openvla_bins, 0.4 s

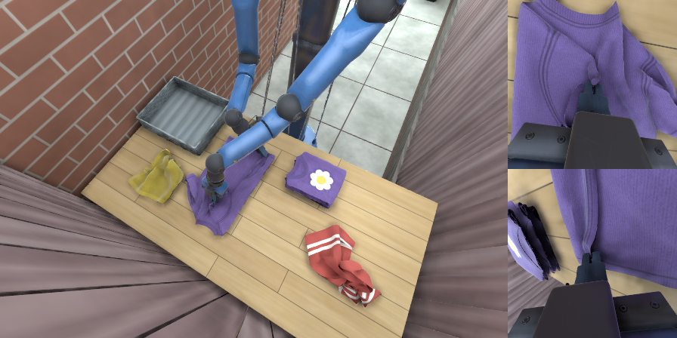R 46 -71 1076, 58 61 54, -64 -8 77, 2. L -164 128 992, -14 66 74, -86 -45 23, 3. Base. Camera 977, -3 -41 -91

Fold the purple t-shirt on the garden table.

127 128 129 126 132 126 0 128 126 128 109 136 121 7 128 128 128
